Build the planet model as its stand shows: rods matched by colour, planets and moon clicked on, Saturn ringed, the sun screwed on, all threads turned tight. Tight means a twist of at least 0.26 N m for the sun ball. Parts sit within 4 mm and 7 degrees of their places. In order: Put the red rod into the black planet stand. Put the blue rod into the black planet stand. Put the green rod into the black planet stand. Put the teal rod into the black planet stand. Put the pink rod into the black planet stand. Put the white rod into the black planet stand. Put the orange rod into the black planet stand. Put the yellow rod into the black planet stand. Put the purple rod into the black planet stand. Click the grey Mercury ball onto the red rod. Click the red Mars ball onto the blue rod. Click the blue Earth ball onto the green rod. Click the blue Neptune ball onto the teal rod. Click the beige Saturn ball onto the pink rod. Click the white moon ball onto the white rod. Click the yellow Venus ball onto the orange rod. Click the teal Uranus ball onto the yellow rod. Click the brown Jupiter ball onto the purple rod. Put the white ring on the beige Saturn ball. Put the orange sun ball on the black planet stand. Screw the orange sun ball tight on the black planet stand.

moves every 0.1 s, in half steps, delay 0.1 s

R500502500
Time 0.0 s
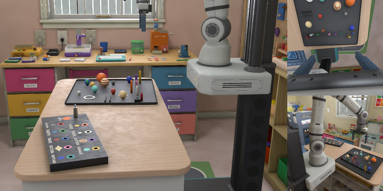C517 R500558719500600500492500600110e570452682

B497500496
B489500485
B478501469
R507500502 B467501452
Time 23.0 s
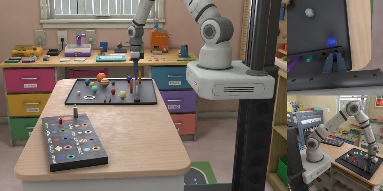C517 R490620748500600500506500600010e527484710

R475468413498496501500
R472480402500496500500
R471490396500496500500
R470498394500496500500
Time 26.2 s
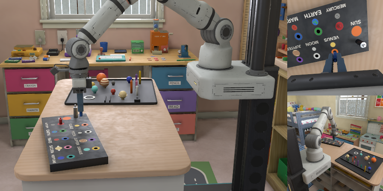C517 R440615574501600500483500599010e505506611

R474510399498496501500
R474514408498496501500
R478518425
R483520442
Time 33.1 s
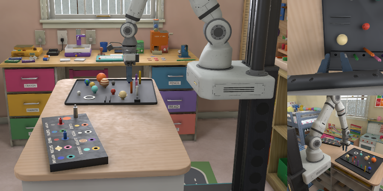C517 R487611676500600499487501599028e525468667

R536522588
R528532569502502499500
R520536546
R510534524
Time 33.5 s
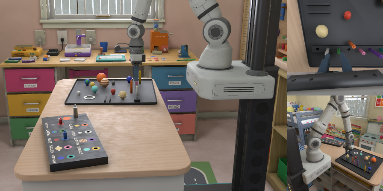C517 R493616688500600500488500599028e523471678

R503524512
R501514504
R500506500
hold
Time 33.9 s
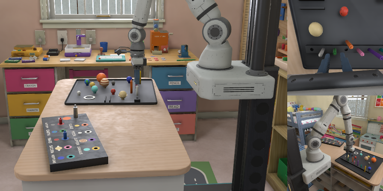C517 R493619689500600500488500599028e521473679

hold
R499516498
R499532498
R500544500
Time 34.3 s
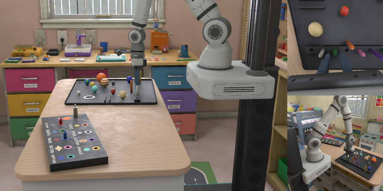C517 R493622689500600500488500599028e519476680

R500544500
R500532500
R500518500500500500473
R500508500
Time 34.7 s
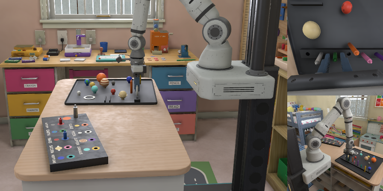C517 R493629689500600500488500599022e513481682

hold
hold
hold
hold
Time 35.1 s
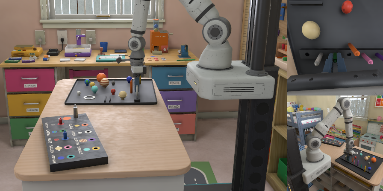C517 R493629689500600500488500599010e513481682

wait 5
R500492500
R500478500
R499452498
R496432491
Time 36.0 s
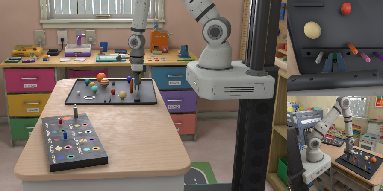C517 R493623689500600500488500599010e517476680

R487420474
R478422454
R465440431500498500500
R457460414
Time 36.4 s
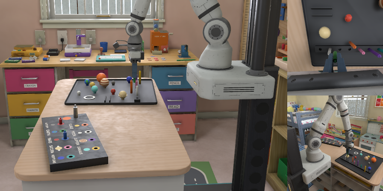C517 R488607680500600500488500599010e528467670

R450480406498498501500
R447494402
R447506402498498501500
R449512402
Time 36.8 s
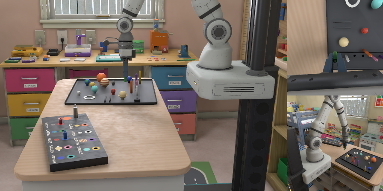C517 R476605657500600500486500599010e526468659

R449514402498498501500
R449514402
R449516400500498500500
R447514400500498500500
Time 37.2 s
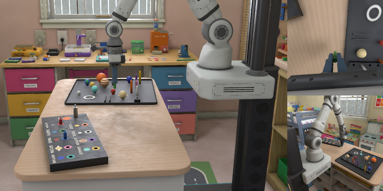C517 R465607636500600501485500599010e519473648

R447514402
R450514404498498501500
R450514404
R449512402498498501500
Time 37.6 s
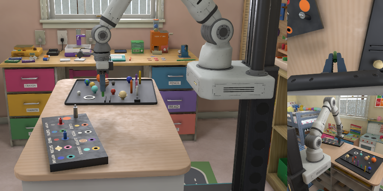C517 R454610615500600500484500599010e513481636

R449512402498496501500
R449512402
R447514402
R447514402501498502500
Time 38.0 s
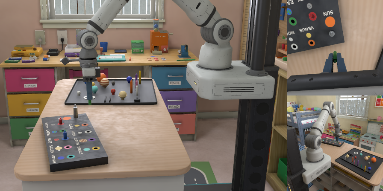C517 R443612594501600500482500598010e507492625

R449514402
R452516403
R453518407498498501500
R455522415
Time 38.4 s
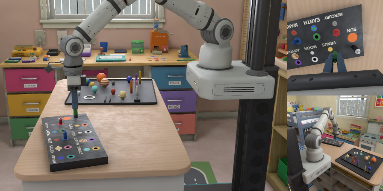C517 R434615576500600500481500598010e502508614

R463524429498498501500
R471526446
R484524469
R492520486
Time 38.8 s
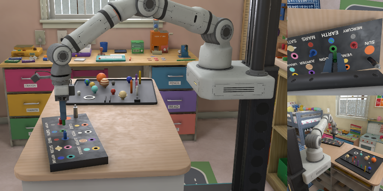C517 R427620564500600500480500598010e499522608

R497512497
hold
hold
hold
R502506499
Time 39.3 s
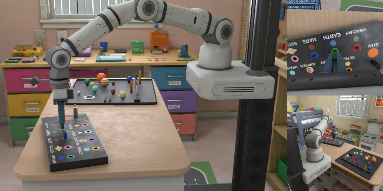C517 R427621564500600499480501598010e499524608

R502510499
R502512499
R500512500
R500510500
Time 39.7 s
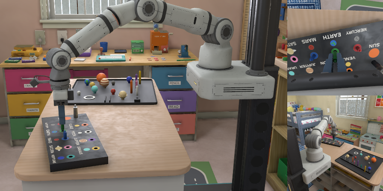C517 R427623564500600499480501598010e499525608

R500510500
R502514499
R500518500
R500522500
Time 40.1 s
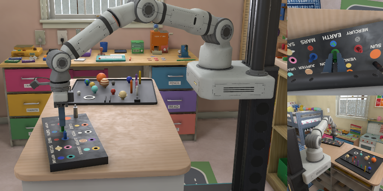C517 R427624564500600499480501598010e498526608

R500526500
R500532500
R500538500
R500532500
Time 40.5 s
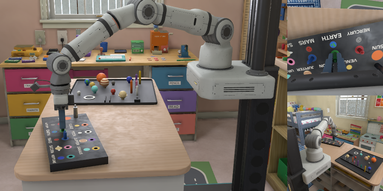C517 R427627564500600499480501598010e498529607

hold
hold
R500512500500500500514
R500504500
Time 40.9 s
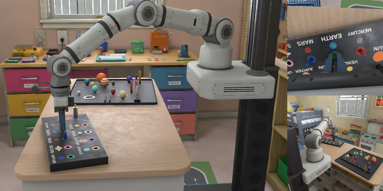C517 R427629564500600500480500598017e498529607

R500500500
hold
hold
R500500500
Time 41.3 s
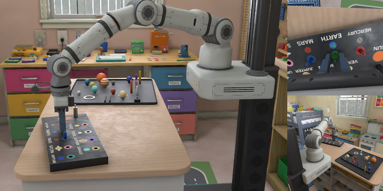C517 R427628564500600499480501598024e498528607

R500490500
R501476502
R503458505500498500500
R506446515
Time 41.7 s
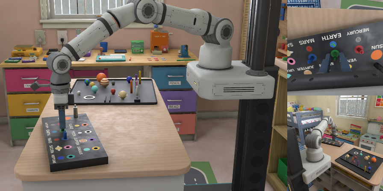C517 R427621565500600499479501598024e499524608

R515446540501494502500
R526456568501490504504
R534468588499486504500
R537478600499486504500
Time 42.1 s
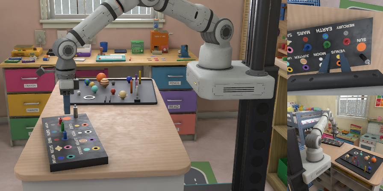C517 R433613580497600499472500596028e503506615

R538486604499484504500
R540492605499484504500
R540494605499484502500
R540496605499484502500
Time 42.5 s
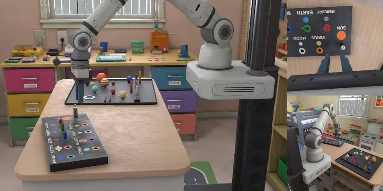C517 R441610599494600497462500592028e507491627

R540498605499484504500
R540498605499486504500
R540496603499486504500
R540498603499484504500
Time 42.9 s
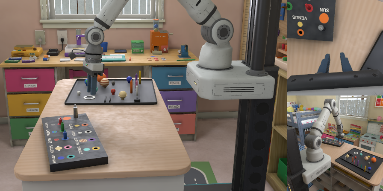C517 R449609622491599495452500588028e512481640

R540498603499484502500
R540498603497484503500
R538496604497484505500
R540496605499484504500
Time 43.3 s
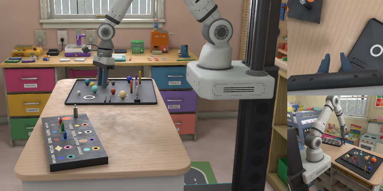C517 R458608644489599491442500581028e517475653

R540498605499484502500
R540498603497484503500
R540498603497484503500
R540496603499484504500
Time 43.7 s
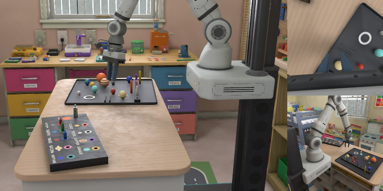C517 R467607668487598487432501573028e521471666

R540498603499484504500
R540498603497484503500
R540498603497484503500
R540498603497484503500
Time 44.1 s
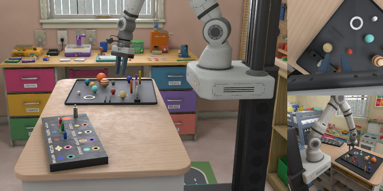C517 R475606688486598484425500566028e527470680

R542498603497484503500
R542500605499484502500
R540506605499484502500
R539514601497484503500
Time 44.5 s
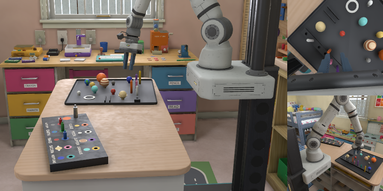C517 R485606713486597479417500555028e532471693

R537526594496484501500
R533538584498486501500
R525548562498492501500
R514552538500496500500
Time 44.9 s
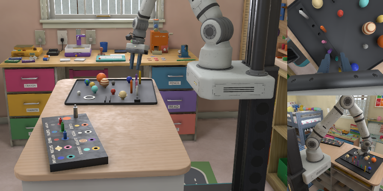C517 R491614728487596475412500548028e532478707

R507542517
R502528506501498502500
R500514500
R502508499500500500500
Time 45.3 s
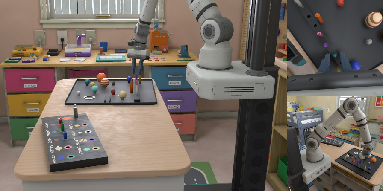C517 R492619730486596475412500547028e530482711

hold
hold
R500514500
R499530498
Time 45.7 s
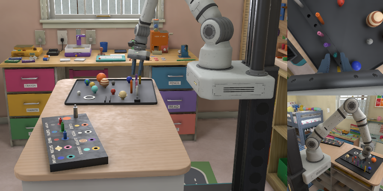C517 R492620730487596475412500547028e530483712

R499540498502498499500
R500542500
R500532500500500500500
R500520500500502500473
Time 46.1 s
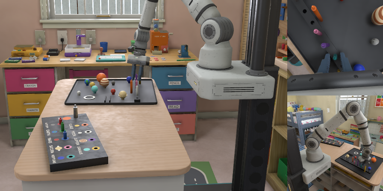C517 R492628729487596476412500547028e526488715

hold
R502504499
hold
hold
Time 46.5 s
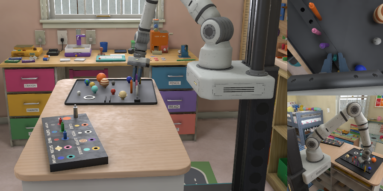C517 R492629730487596476412500547010e526489715

hold
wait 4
R500500500
R500490500
R500476500
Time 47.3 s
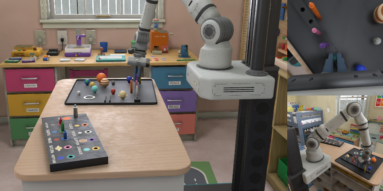C517 R492628730487596476412500547010e526488715

R499452498
R498428494
R497410480
R493404465
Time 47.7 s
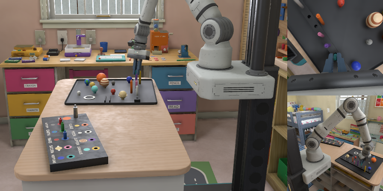C517 R491613728487596476412500547010e532478707

R489414441
R484430422
R479456404
R477476396
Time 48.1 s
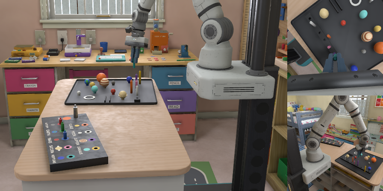C517 R488598712487596477412500547010e538467692

R476494393
R475504391
R477510390
R477514390
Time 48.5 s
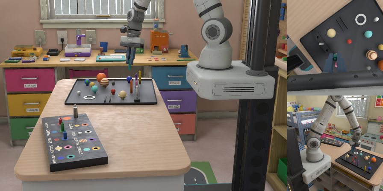C517 R483597689487596477412500547010e536464680

R475514391
R475514391
R477514390
R477514390
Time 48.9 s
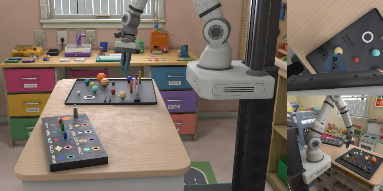C517 R477600663487596477412500547010e532465669

R475512391
R473512391
R475512391
R475514391
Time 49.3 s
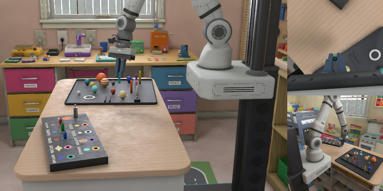C517 R472603640487596477412500547010e527467657

R475512391
R475512391
R475512391
R475514391
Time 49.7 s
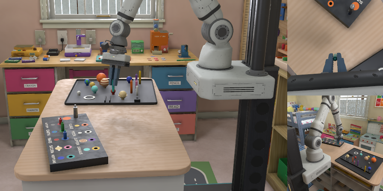C517 R467605619487596477412500547010e523471645

R475512391
R475512391
R475512391
R475512391
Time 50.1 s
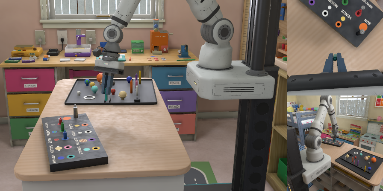C517 R461607593487596476412500547010e520476632

R475512391
R475512391
R477514390
R477514390
